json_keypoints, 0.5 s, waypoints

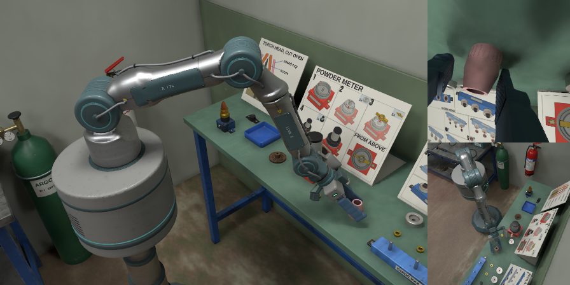R 570 -506 33, 49 -47 -73, 69 72 0, 61. Camera -317 -992 1006, 48 65 -59, 76 -64 -11
{"arm": {"points": [510.5, -449.0, 120.7, 541.6, -534.9, 32.9, 597.7, -476.7, 33.1]}}

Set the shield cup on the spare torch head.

{"arm": {"points": [509.1, -450.4, 115.5, 554.1, -521.9, 28.0, 582.3, -492.3, 27.7]}}
